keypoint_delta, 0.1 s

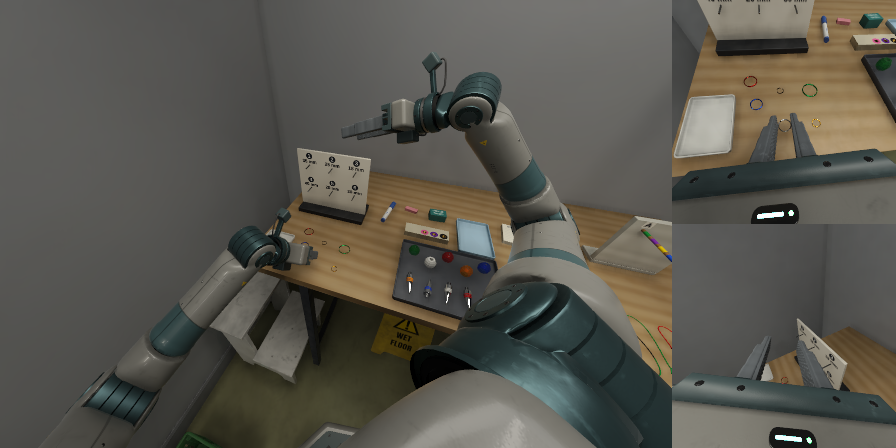R 45 195 568, -73 39 57, 68 31 66, 48. L -81 519 457, 33 74 59, 93 -14 -34, 24. Camera 572, 0 66 76, 100 0 0

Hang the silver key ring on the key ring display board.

R481517531499505493497506494 L485468519518499477540509469
